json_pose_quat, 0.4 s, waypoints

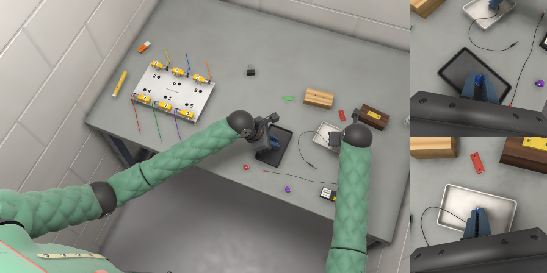R 915 -285 21, 34 17 -92, 46 -89 0, 4. L 789 -94 36, 34 -48 -81, -82 -57 -1, 16. Camera 225 -268 1298, 33 29 -90, 52 -85 -8
{"right": {"position": [0.915, -0.285, 0.021], "rotation": [0.044, -0.953, -0.231, -0.190], "gripper": 0.004}, "left": {"position": [0.789, -0.094, 0.036], "rotation": [0.141, 0.842, -0.441, 0.276], "gripper": 0.016}}

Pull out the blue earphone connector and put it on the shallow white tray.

{"right": {"position": [0.914, -0.286, 0.022], "rotation": [0.042, -0.954, -0.232, -0.187], "gripper": 0.020}, "left": {"position": [0.789, -0.094, 0.037], "rotation": [0.142, 0.840, -0.445, 0.277], "gripper": 0.010}}
